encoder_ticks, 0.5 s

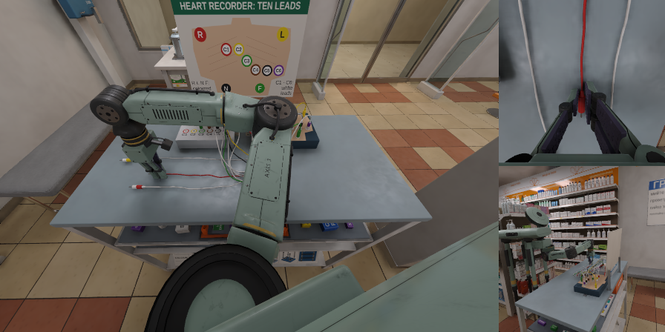R joints 40 100 -81 111 103 -95 3, 661 132 897, 0 0 -100, -93 36 0, 10. Torso joints 617. Base. Camera 228 -28 1343, 60 -23 -76, -36 -93 0
2499,3190,1127,3307,3218,970,2084,10,617,0,0,2048

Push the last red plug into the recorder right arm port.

2479,3287,1187,3250,3244,883,1983,0,618,0,0,2048
